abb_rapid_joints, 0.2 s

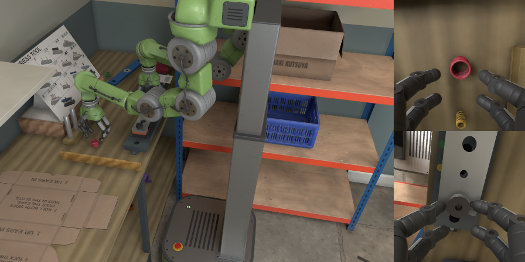R joints -5 -52 71 87 50 -135 43, 341 -176 89, 0 0 -100, 98 21 0, 32, tips 19 -24 147, 18 24 147, -18 23 146, -18 -23 146. L joints -18 -6 60 42 140 119 -28, 507 62 47, -1 0 -100, 100 -10 -1, 47, tips 18 32 147, 18 -32 147, -18 -32 147, -18 32 146. Torso joints 754. Base. Camera -97 1131 985, 13 -78 -62, -98 -19 3
T_ROB_R: MoveAbsJ [-4.8,-51.9,71.0,87.3,50.4,-135.0,43.3], vmax, fine, tool0;
T_ROB_R: g_MoveTo 32.4;
T_ROB_R: Set_thumb [18.6,-24.1,146.9];
T_ROB_R: Set_index [18.4,24.3,146.7];
T_ROB_R: Set_middle [-18.4,22.6,146.0];
T_ROB_R: Set_ring [-18.4,-22.5,146.4];
T_ROB_L: MoveAbsJ [-17.6,-5.7,59.9,41.6,139.8,118.5,-28.0], vmax, fine, tool0;
T_ROB_L: g_MoveTo 47.3;
T_ROB_L: Set_thumb [18.4,31.5,146.7];
T_ROB_L: Set_index [18.4,-31.8,146.8];
T_ROB_L: Set_middle [-18.4,-31.7,147.1];
T_ROB_L: Set_ring [-18.4,31.9,146.5];
Set_torso [753.6];
Set_base [0.0,0.0,0.0];

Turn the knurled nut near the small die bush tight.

T_ROB_R: MoveAbsJ [-5.4,-47.3,67.1,88.3,52.7,-138.2,16.7], vmax, fine, tool0;
T_ROB_R: g_MoveTo 32.0;
T_ROB_R: Set_thumb [18.6,-23.9,146.9];
T_ROB_R: Set_index [18.4,24.1,146.8];
T_ROB_R: Set_middle [-18.4,23.1,146.0];
T_ROB_R: Set_ring [-18.4,-23.1,146.5];
T_ROB_L: g_MoveTo 47.4;
T_ROB_L: Set_thumb [18.4,31.4,146.7];
T_ROB_L: Set_index [18.4,-31.9,146.8];
T_ROB_L: Set_middle [-18.4,-31.8,147.0];
T_ROB_L: Set_ring [-18.4,32.3,146.5];
Set_base [-0.1,0.0,0.0];
